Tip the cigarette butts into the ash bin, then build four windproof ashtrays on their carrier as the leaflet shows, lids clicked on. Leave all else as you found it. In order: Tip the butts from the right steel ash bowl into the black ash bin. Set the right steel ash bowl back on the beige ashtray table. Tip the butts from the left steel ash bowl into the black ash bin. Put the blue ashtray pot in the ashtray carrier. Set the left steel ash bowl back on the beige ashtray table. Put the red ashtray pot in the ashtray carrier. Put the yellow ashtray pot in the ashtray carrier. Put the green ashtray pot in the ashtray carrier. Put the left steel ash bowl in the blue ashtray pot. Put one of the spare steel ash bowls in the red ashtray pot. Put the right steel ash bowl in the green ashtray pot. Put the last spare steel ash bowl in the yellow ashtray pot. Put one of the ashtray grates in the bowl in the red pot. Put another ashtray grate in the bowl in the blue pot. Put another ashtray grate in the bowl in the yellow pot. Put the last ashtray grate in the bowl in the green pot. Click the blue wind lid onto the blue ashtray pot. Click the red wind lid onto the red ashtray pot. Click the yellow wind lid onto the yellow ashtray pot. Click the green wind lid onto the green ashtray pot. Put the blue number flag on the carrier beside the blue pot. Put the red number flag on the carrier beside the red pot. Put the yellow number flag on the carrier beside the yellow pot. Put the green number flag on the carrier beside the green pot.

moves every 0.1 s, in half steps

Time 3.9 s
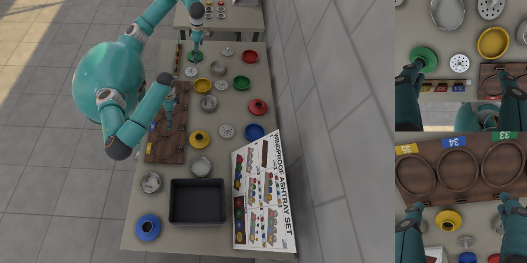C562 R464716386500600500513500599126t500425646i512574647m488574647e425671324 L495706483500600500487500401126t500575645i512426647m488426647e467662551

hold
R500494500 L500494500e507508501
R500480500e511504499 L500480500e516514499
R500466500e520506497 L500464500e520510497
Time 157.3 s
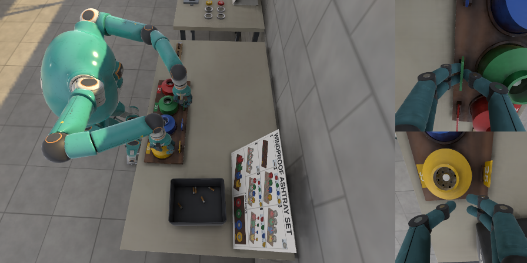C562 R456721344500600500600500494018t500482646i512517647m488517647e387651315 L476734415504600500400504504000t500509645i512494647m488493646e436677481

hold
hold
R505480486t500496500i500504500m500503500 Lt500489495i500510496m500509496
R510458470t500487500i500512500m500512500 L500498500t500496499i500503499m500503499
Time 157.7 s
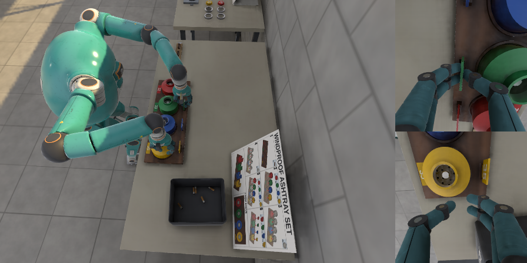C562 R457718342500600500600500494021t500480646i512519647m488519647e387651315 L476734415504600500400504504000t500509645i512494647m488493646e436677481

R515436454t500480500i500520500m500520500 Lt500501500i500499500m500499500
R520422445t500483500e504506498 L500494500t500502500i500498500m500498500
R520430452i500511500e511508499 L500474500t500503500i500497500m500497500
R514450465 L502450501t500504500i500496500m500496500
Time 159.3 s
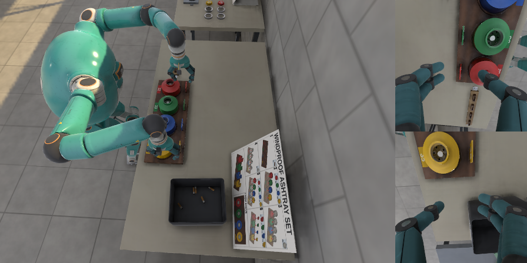C562 R461701330500600500600500494059t500461646i512538647m488538647e388652315 L475701430504600499400504504059t500539645i512463647m488462647e438660495

hold
hold
hold
hold
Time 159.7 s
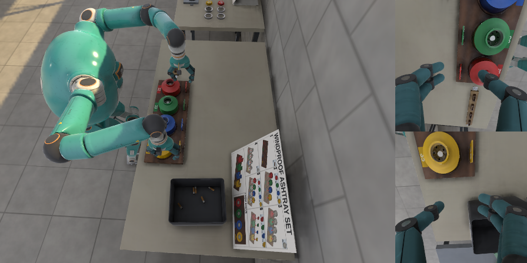C562 R461701330500600500600500494059t500461646i512538647m488538647e388652315 L476701430504600500400504504059t500539645i512463647m488462647e438660495

done
